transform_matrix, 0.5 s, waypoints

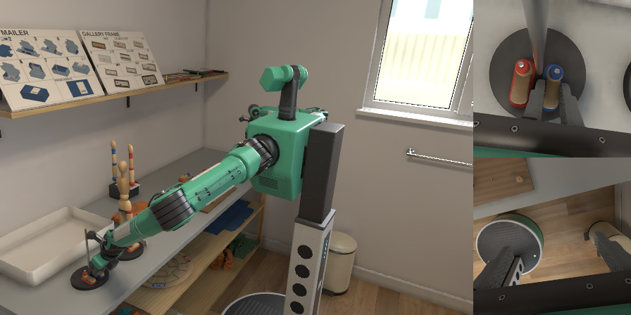R 420 -457 280, 0 0 -100, 0 -100 0, 110. L 513 596 30, 52 1 -85, 2 -100 0, 20. Base. Camera -450 1341 927, 45 -83 -34, -87 -49 6
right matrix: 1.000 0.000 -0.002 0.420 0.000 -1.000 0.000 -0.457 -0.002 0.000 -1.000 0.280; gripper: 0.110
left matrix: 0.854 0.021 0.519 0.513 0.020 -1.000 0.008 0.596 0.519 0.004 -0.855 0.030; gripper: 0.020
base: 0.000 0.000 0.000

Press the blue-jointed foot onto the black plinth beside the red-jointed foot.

right matrix: 1.000 0.000 -0.003 0.420 0.000 -1.000 0.000 -0.457 -0.003 0.000 -1.000 0.280
left matrix: 0.855 0.020 0.519 0.513 0.020 -1.000 0.007 0.596 0.519 0.004 -0.855 0.033; gripper: 0.000
